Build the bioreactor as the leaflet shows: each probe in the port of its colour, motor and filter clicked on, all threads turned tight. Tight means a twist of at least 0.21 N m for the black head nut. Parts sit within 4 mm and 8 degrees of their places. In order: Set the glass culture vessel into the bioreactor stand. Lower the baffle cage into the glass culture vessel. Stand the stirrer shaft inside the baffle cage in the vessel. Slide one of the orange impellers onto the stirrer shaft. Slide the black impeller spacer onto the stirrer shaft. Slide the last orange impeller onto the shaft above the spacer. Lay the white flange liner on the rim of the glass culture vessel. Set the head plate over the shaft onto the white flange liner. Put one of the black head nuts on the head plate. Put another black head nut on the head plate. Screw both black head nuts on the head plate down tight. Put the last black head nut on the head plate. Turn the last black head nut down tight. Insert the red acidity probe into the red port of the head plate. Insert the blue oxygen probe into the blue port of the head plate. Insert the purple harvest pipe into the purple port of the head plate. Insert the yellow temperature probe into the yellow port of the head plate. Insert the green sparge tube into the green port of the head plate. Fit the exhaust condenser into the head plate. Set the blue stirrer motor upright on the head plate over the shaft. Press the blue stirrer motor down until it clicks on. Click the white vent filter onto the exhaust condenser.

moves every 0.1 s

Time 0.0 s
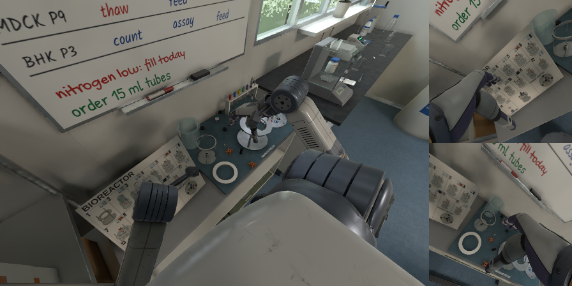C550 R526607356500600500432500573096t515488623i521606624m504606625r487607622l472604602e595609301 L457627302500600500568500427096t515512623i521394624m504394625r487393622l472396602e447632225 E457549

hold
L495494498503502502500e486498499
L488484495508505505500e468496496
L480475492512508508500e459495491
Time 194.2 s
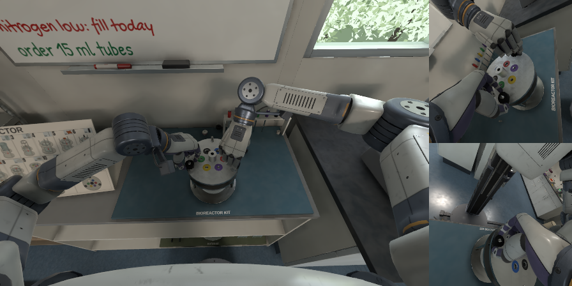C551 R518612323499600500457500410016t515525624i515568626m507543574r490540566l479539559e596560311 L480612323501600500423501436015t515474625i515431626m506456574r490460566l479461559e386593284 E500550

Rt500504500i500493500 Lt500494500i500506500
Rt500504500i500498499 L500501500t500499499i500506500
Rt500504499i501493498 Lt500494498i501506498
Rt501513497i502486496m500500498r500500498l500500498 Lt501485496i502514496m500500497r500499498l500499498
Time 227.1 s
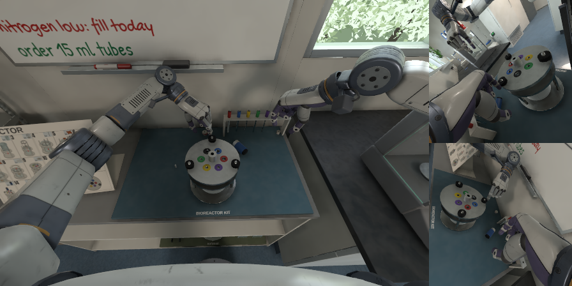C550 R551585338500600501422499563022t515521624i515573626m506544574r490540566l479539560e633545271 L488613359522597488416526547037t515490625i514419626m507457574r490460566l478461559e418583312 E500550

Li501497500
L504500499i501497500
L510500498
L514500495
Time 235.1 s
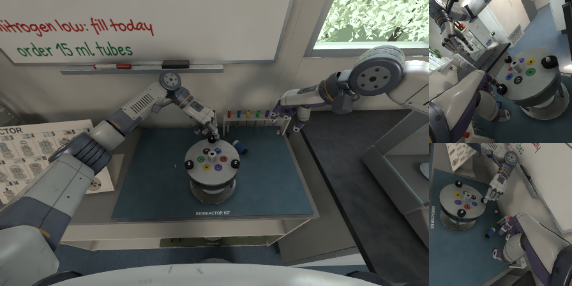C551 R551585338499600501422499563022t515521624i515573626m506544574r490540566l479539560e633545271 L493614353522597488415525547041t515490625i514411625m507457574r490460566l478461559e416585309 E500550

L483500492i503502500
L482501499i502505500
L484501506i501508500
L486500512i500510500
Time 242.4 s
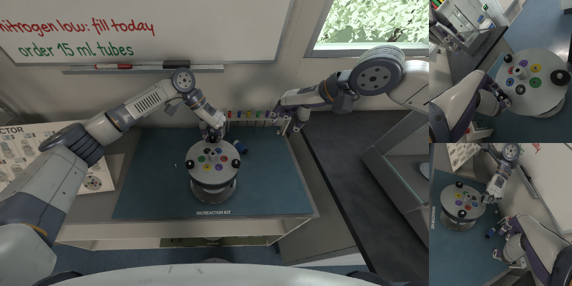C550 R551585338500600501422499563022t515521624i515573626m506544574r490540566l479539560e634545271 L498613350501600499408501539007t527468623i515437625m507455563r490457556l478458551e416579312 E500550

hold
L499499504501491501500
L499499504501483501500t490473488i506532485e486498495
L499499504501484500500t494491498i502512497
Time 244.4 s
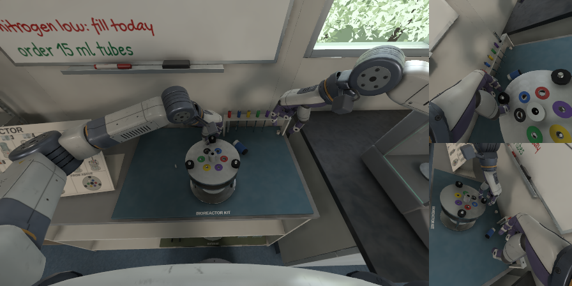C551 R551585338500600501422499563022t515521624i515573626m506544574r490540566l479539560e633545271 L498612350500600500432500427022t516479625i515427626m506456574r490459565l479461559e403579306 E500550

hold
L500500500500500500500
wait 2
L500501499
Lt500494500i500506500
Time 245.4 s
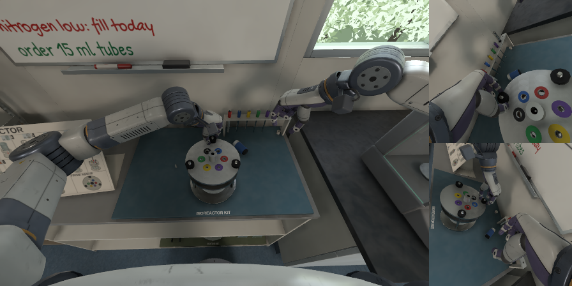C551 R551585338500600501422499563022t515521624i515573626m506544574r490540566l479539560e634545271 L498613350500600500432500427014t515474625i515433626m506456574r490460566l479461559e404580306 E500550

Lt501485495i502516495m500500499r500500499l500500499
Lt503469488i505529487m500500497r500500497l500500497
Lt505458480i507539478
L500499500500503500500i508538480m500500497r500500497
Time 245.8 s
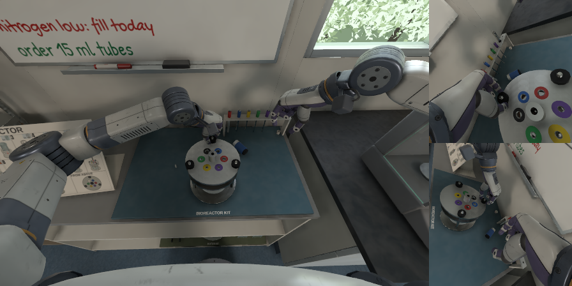C551 R551585338500600501422499563022t515521624i515573626m506544574r490540566l479539560e633545271 L498613350500600500431500427011t514472624i516436625m506456572r490460563l479461557e404580306 E500550

L500499500500519500500i508538480m500500497r500500497l501499498e494488501
L500500500500537500500m500500497l501499498
L500499500500537500500m500500497r500500497l501499498
L501499499500521499500i508539479m500500497r500500497l500500498
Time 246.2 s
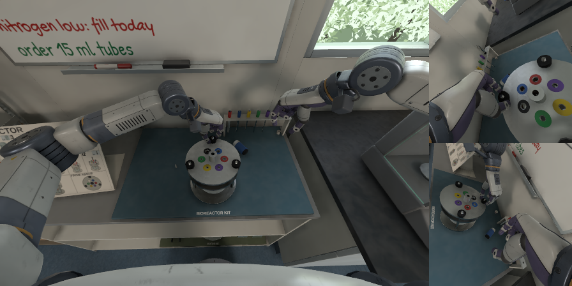C551 R551585338500600501422499563022t515521624i515573626m506544574r490540566l479539560e634545270 L498613350500600500411500455010t522471624i515436625m506456568r490460560l479460555e402576306 E500550

hold
Lt495461481m500500497r500499498l500500498
hold
L502499498500505501500m500500497r499499498l500499498
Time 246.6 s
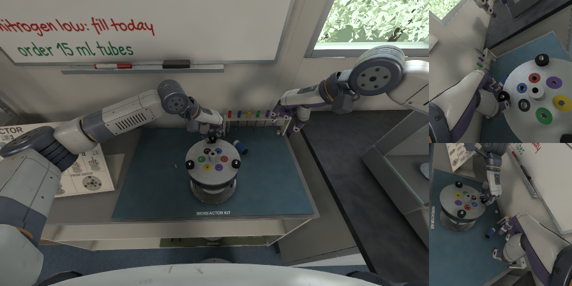C551 R551585338500600501422499563022t515521624i515573626m506544574r490540566l479539560e634545270 L498613350500600500408500460010t523471624i515436625m506456565r490459558l479460552e402576306 E500550

L501499498500522501500
L501499497500539501500t493462482m500499498r499499499
L502499497500536499500
L502499497499521499500t488464482i508540478r500498499l500499500
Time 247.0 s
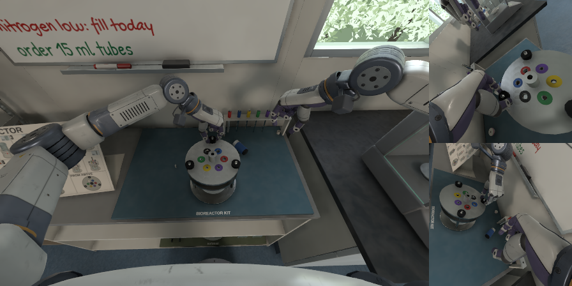C551 R551585337500600500422499563022t515521624i515573626m506544574r490540566l479539560e633545270 L498613350500600500400500497008t528469623i515435625m506455562r490458556l478459551e406576308 E500550

L501499496
hold
Lt484464482
L501499496500498501500
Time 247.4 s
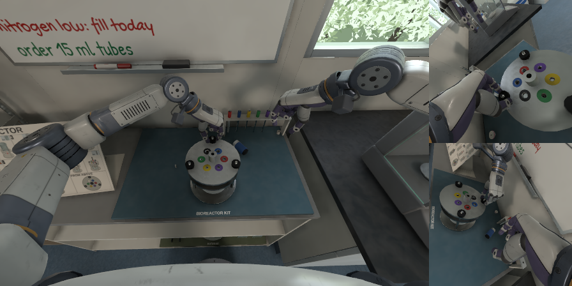C551 R551585338500600500422499563022t515521624i515573626m506544574r490540566l479539560e634545270 L498613350501600500400501498009t528469623i515435625m506455562r490457556l478458551e406576308 E500550

L501499496500489501500t483464482i508541477
L501499496500485501500t491475490i505527489
L501499497499489500500t499496499i501505499
Lt502501500i500498500
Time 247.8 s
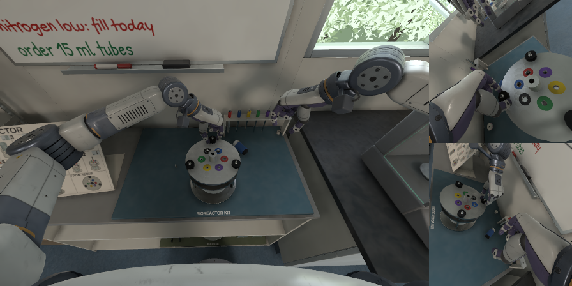C551 R551585338500600501422499563022t515521624i515573626m506544574r490540566l479539560e634545271 L498613350500600500402500483011t526470624i515434626m506455562r490457556l478458551e404576307 E500550

Lt502503500i500497500
Lt499508500i500493500m500500502r500501501l500501501
Lt493509500i500493500m500501506r500501502l500500503
Lt491506501i500496500m500502507r500502506l500501504
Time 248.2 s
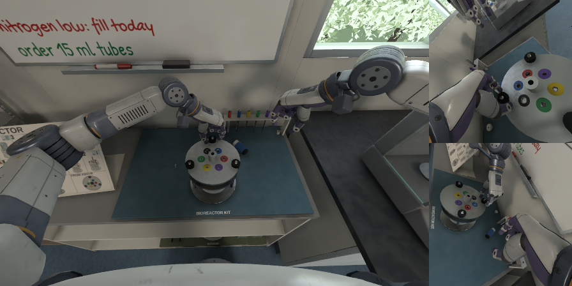C550 R551585338500600501422499563022t515521624i515573626m506544574r490540566l479539560e633545271 L498612350500600499401500483022t523478624i515427626m506456566r490458557l478458553e404576308 E500550

Lt491502501m500501507r500501504l501502506
Lt495500500i501501500m500500506r500503504
Lt497499500i500501500r500502503l500501502
Lr500501503l500500502
Lm500500501
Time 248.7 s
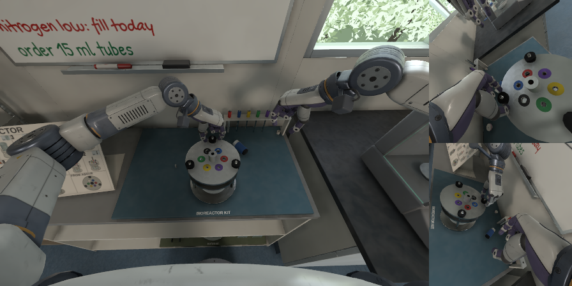C551 R551585338500600501422499563022t515521624i515573626m506544574r490540566l479539560e634545271 L498612350500600499401500483022t516479625i515427626m506456573r490461564l478460558e404576308 E500550

Lt499500500
Lr500499501
Rt500498501i500503501m500500503 Lr500499501l501501501
Rt500489502i501513502m499502518 Lr500499501
Rt500477501i503523500m498522540 Lr500500501
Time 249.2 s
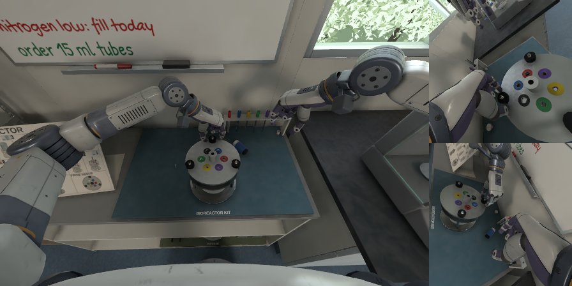C551 R551585338500600501422499563032t515515626i516581627m505543586r490540566l479539560e634545271 L498612350500600499401500483022t515479625i515427626m506457574r490460565l479461560e404576308 E500550

Rt500472499i507526498m499545546 Lr500500501
Rt501477497i506519497m500554531
Ri505511498m502542511
Rm502523501
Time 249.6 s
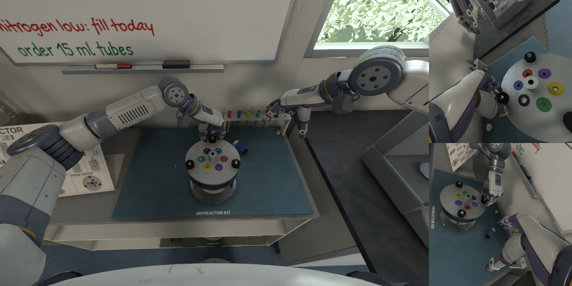C551 R551585338500600501422499563096t515489623i523605624m506600626r490540566l479539560e634545271 L498612350500600499401500483022t515479625i515427626m506457574r490460566l479461560e404576308 E500550

hold
Ri501500500
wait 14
R495496509500505500500t499514501i500487501m500491499 L497487499500499500500
R490493518500510500500t499517501i500485501m500488499 L493473498500498500500
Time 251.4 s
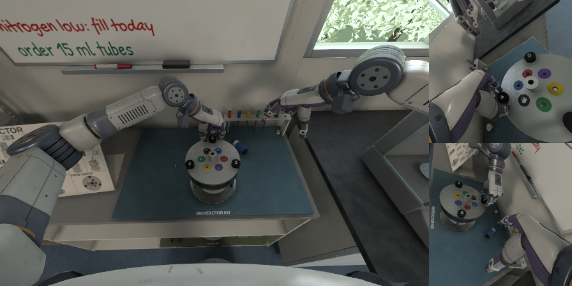C551 R551585338499600501424499564096t515491624i524602625m506604625r490540566l479539560e633545271 L498611350500600499401500483022t515479625i515427626m506457574r490460566l479461560e404576308 E500550

R484500530500515500500i500487500m500489500 L480464495501494500500e481478495
R480510536500519499500t500512500i500489500m500487501 L465466492500490501500
R478518541500521499500t500515500i500488500m500487500e475494538 L454471489500486500500
R476519542500522500500t500515500i500488500m500488500e473496538 L449475487500485500500
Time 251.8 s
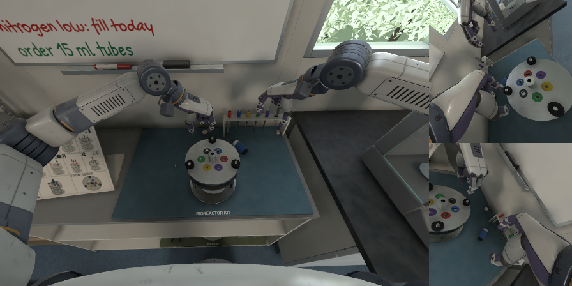C551 R545586349500600500437500578065t515508624i524586625m506589626r490540566l479539560e626543284 L489600348500600500403500474022t515479625i515427626m506457574r490460566l479461560e394568303 E500550

R477519542500522500500t500512500i500488500m500488500e471498537 L448478487500485500500
R478519541501522500500t500509500i500488500m500488500e467500537 L448477487500485500500
R478520542501522500500t500501500i500495500m500488500 L449478487500485500500
R478520542501522500500t500502500i500496500m500495500 L449478487500485500500
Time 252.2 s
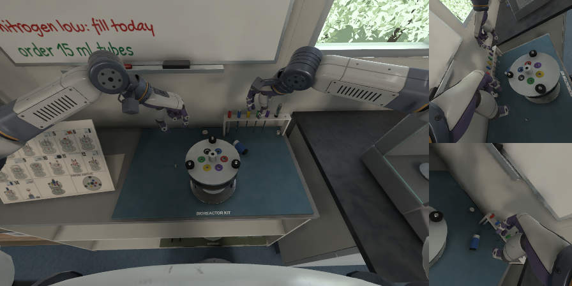C551 R535595367500600500465500594033t515523624i524570625m506572625r490540566l479539560e614542298 L467590342500600500412501453022t515479625i515427626m506457574r490460566l479461560e378563289 E500550

R477520542500522500500t500499500i500499500m500500499 L448479487499485501500
R478519541501522500500t501510498i499493499m500497498r500500499l500500499 L451481488499486500500
R478519541501522500500t500503500i500499500m500498500r501500500l501500500e453506529 L463492490500489500500
R478519542501522500500t501511498i499494499m500494499r500500499l500500499 L477504494500493500500
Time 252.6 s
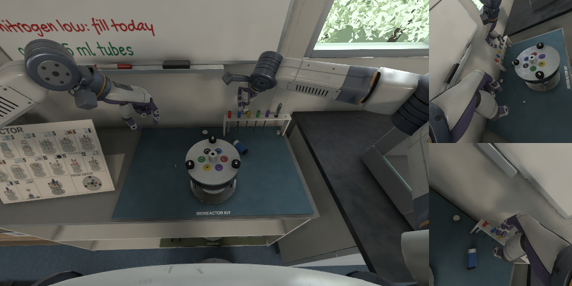C551 R528601381500600500490500600026t515526624i523566625m506569624r490540566l478539559e597545310 L450583338500600500421500438022t515479625i515427626m506457574r490460566l479461560e368559274 E500550

R478519542500522500500t500498501i500502500m500500501r500500501l500500501 L489508497
R479521541500521499500 L496505500
R484523531500516499500
R490525519501511500500
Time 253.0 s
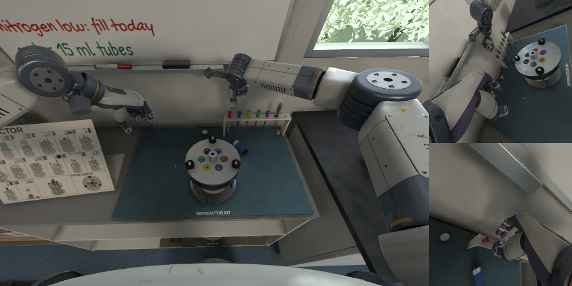C551 R520608397500600500518500598026t515527624i523567625m506568625r490540566l478539560e577550318 L446585337500600500424500435022t515479625i515427626m506457574r490460566l479461560e366559271 E500550

R497518508
hold
hold
hold
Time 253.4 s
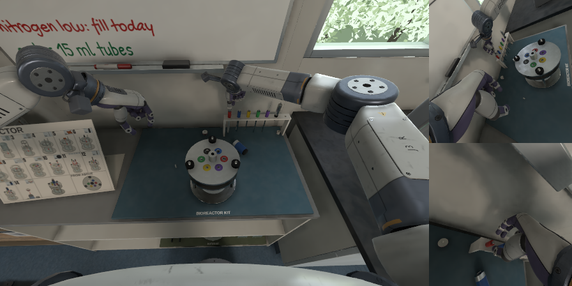C550 R518614400499600501525500597027t515526624i523568625m506568625r490540567l478539560e573553319 L446585337500600500424500435022t515479625i515427626m506457574r490460566l479461560e366559271 E500550

R499500500
hold
R500501500
R499509499500500499500
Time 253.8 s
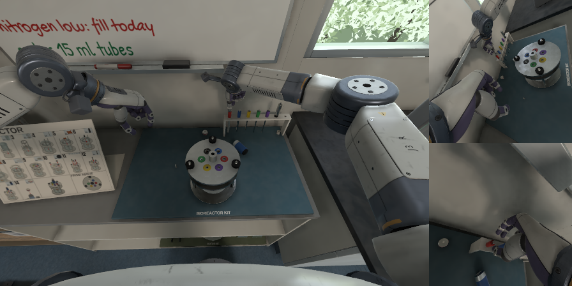C551 R518614400500600501524499597027t515526624i523568625m506568625r490540567l478539560e573553319 L446585337500600500424500435022t515479625i515427626m506457574r490460566l479461560e366559271 E500550

R499517499e494505502
R498523499499500499500
R499521500
R500515499
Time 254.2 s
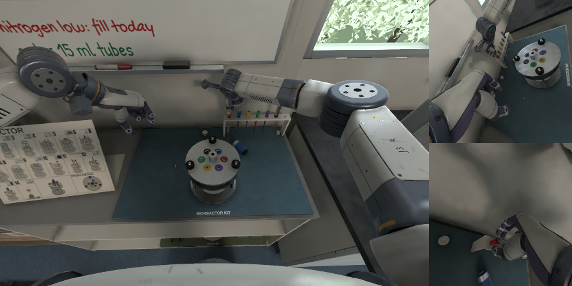C551 R517622400501600500525500597027t515526624i523568625m506568625r490540567l478539560e571556320 L446586337500600500424500435022t515479625i515427626m506457574r490460566l479461560e366559271 E500550

hold
L500500500
R500500500t500505500i500496500m500495500
hold
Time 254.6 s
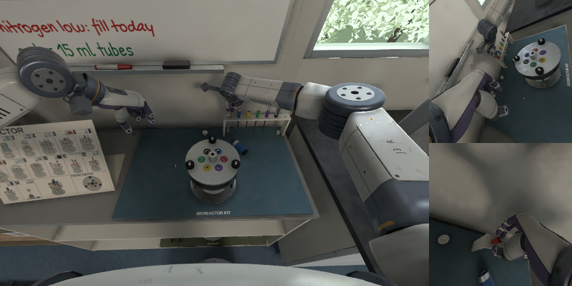C551 R518623400501600500525500597026t515527624i523567625m506567625r490540567l478539560e571557320 L446586337500600500424500435022t515479625i515427626m506457574r490460566l479461560e366559271 E500550

Rt500505500m500495500
Rt500504500i500496500m500495500
Rt500504500m500495500
Rt500504500i500496500m500495500
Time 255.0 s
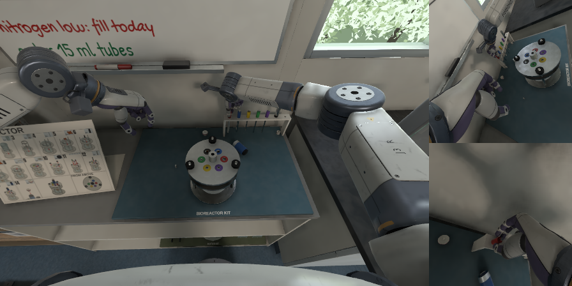C551 R518624400501600500525500597015t515532624i523563625m506561625r490540567l478539560e571557319 L446586337500600500424500435022t515479625i515427626m506457574r490460566l479461560e366559271 E500550

Rt500504500i500496500m500495500
Rt499500500i500496500m500500499
Ri500496500m500501499
Rt500506499i500499500m500497499r500500499l501500499
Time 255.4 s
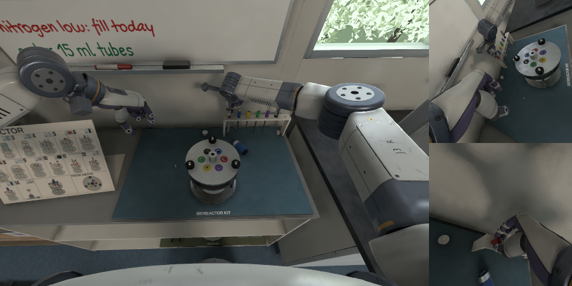C551 R517623400501600500525500597011t515533625i524559625m506559625r490540567l478539560e571557320 L446586337500600500424500435022t515479625i515427626m506457574r490460566l479461560e366559271 E500550

Rt501513496i499497498m500493498r500500497l501500498
Rt502515495i499496498m499492498l501500497
Ri499495498r500500497
Ri499494498r500500497l501500497
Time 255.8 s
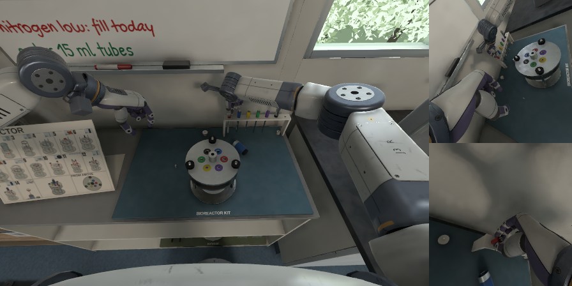C551 R517623400501600500525500597008t516536624i524559625m506558626r490540564l479539557e571557320 L446586337500600500424500435022t515479625i515427626m506457574r490460566l479461560e366559271 E500550

Rt500512496m500493497r500500497
Rr500500497l500500498
Rr500500497l500500498
hold
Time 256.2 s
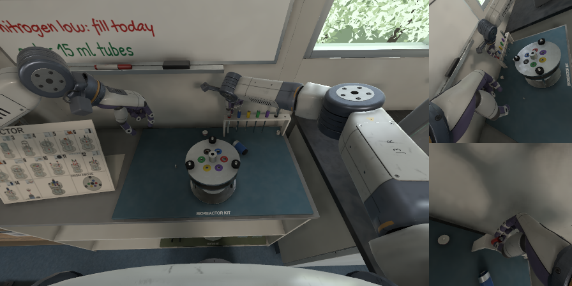C551 R518623400501600500525500597007t516536624i524559625m506558626r490540560l479539555e571557320 L446586337500600500424500435022t515479625i515427626m506457574r490460566l479461560e366559271 E500550

R500497500m500493497r500501497l500501498
R500492500
R500483500
R500472500r499501499l500501499
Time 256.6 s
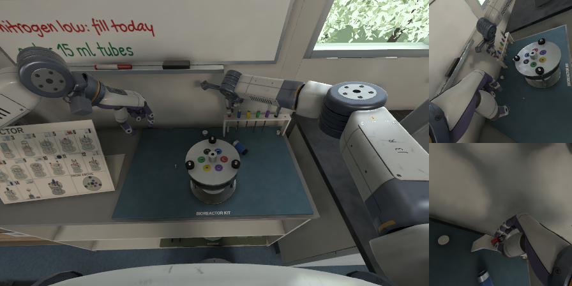C551 R518622400501600500525500597008t516536624i524559625m506558626r490541558l479540553e572556319 L446586337500600500424500435022t515479625i515427626m506457574r490460566l479461560e366559271 E500550

R500463500
R499458500e504477498
R499456500r500501499l500501499e501475499
R499456500
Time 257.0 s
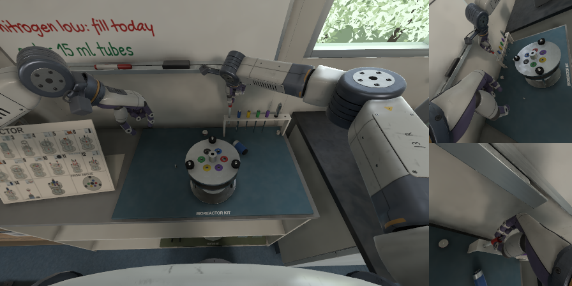C551 R517608400501600500525500597008t516536624i524559625m506558626r490541557l478541552e573548319 L446585337500600500424500435022t515479625i515427626m506457574r490460566l479461560e366559271 E500550

R500455499
R499455498
R498458490
R497464477e511477494
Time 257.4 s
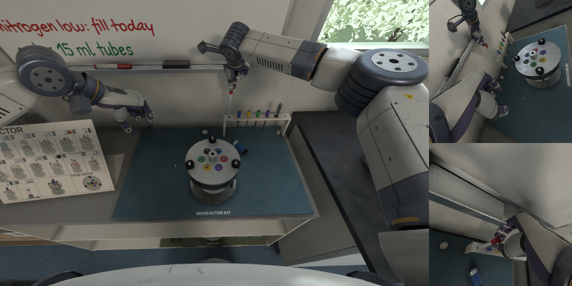C551 R517589398501600500525500597008t516536624i524559625m506558626r490542556l478542551e573540318 L446585337500600500424500435022t515479625i515427626m506457574r490460566l479461560e366559271 E500550

R495471462500499500500
R494481450500498500500m499492496r500501499
R493487443500498500500t500514496i499493498m499491496
R493489442500498500500t500515495i499492497m499490495e521487490
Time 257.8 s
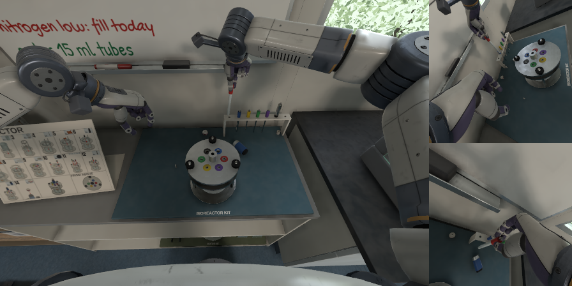C550 R515580382501600501523499597007t516536624i524559625m506557625r490543556l478542551e582534315 L446585337500600500424500435022t515479625i515427626m506457574r490460566l479461560e366559271 E500550

R492489441500498500500t500516494e517486490
R491489441500498500500e513486491
R491490440500498500500e510487492
R492489441500498500500
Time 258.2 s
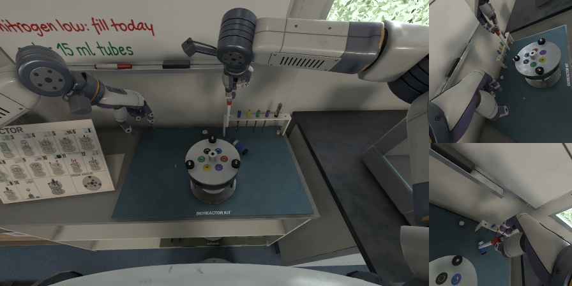C551 R512576362501600502521498598007t516536624i524558625m505557625r490543556l478542551e588528311 L446585337500600500424500435022t515479625i515427626m506457574r490460566l479461560e366559271 E500550

R492489441500498499500
R492490442499498499500
R492497447499498500500
R493509457499498500500e495495500
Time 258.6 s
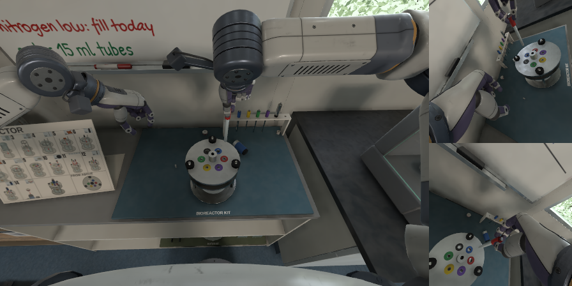C550 R509572337501600503518497598006t516536624i524558625m505557625r490543556l478542551e588524310 L446585337500600500424500435022t515479625i515427626m506457574r490460566l479461560e366559271 E500550

R495520471
R498526486
R500523495t499511497i498495499m500492497
R500514500
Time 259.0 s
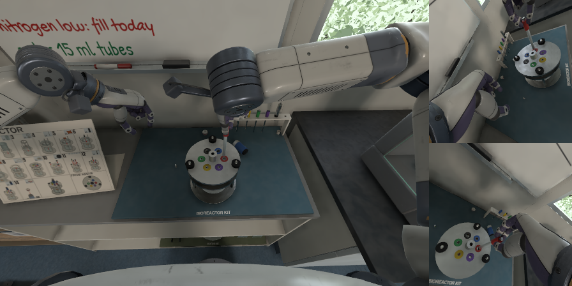C551 R508580329501600502517497599007t516536624i524558625m505557625r490543556l478542551e586526311 L446585337500600500424500435022t515479625i515427626m506457574r490460566l479461560e367559271 E500550

R500505500m500492496
hold
hold
R500503500
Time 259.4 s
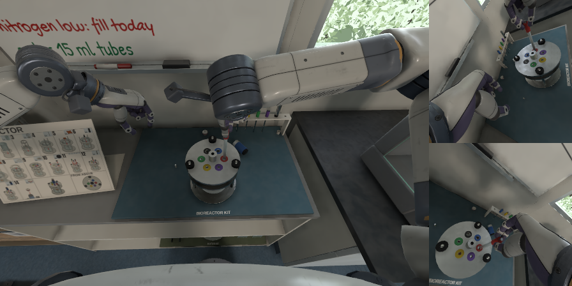C550 R508581329501600502516498599007t516535625i523558625m505557625r490543556l478542551e586527311 L446585337500600500424500435022t515479625i515427626m506457574r490460566l479461560e366559271 E500550

R500506501
R500508500
R500508500
hold
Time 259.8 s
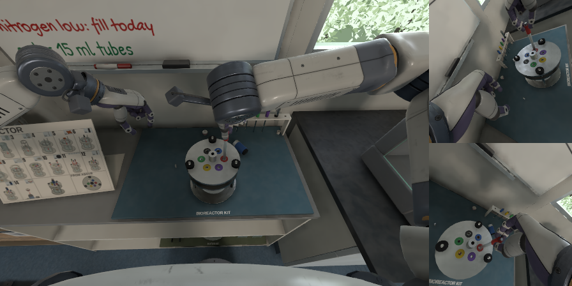C551 R508584329501600502517498599007t516535625i523558625m505557625r490543556l478542551e586528312 L446585337500600500424500435022t515479625i515427626m506457574r490460566l479461560e366559271 E500550

hold
R500500500
hold
hold
R500511500
